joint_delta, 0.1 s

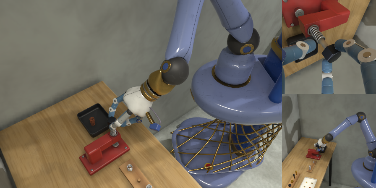R joints 8 32 58 112 95 -51 -81, 552 253 162, 66 -1 -75, 75 1 66, 33, tips 0 -31 147, 20 7 150, -20 8 151. Torso joints 473. Camera 526 709 771, -8 -67 -74, -99 12 0

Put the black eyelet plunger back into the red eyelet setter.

R485518480510466505535485t500500500i486498495m514498495
